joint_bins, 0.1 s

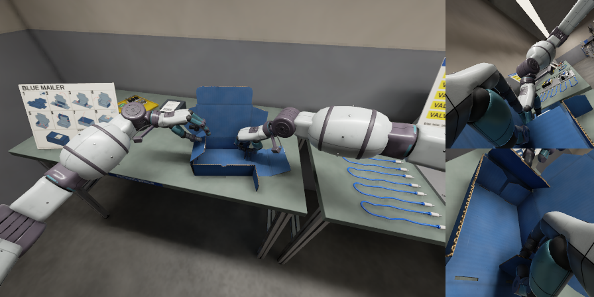R joints 101 49 -95 101 77 -35 -14, 749 -107 36, 21 0 -98, 41 91 9, 0, tips 23 45 132, 28 63 134, 9 57 76. L joints 67 42 -41 90 129 -61 -72, 713 81 157, 2 -70 -72, -2 71 -70, 15, tips 21 -34 153, 23 -84 155, 9 -54 93. Torso joints 470. Base. Camera 198 1 584, 72 0 -70, 0 -100 0

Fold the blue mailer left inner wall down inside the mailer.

128 128 128 128 128 128 128 1 128 128 128 128 128 128 128 128 128 127 127 128 127 127 128 127 31 128 128 128 128 128 128 128 128 128 128 128 128 128
